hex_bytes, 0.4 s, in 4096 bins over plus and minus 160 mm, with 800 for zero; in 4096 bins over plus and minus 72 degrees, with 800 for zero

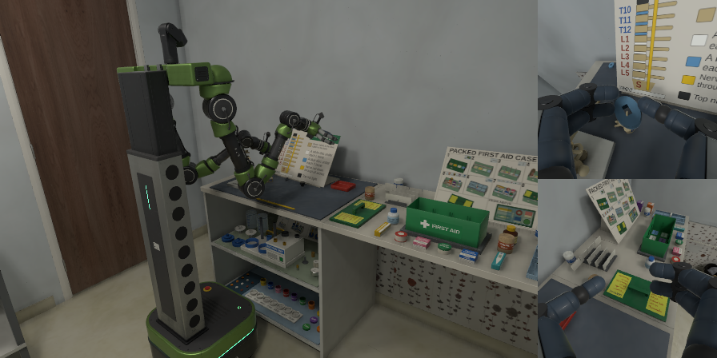R 284 379 1610, 84 46 -29, -27 -11 -96, 49, tips 0 -34 130, 12 32 131, -12 32 131. L -18 499 1977, 30 40 87, 85 30 -43, 22, tips 0 20 129, 12 -17 130, -12 -21 131. Base. Camera 1507, -2 32 95, 100 6 0

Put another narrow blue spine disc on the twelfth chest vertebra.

8008008008008008009D1800800800800800800800800800ACD4E46C79197BF76AF2E8007F280080080E7F880080D800800800800
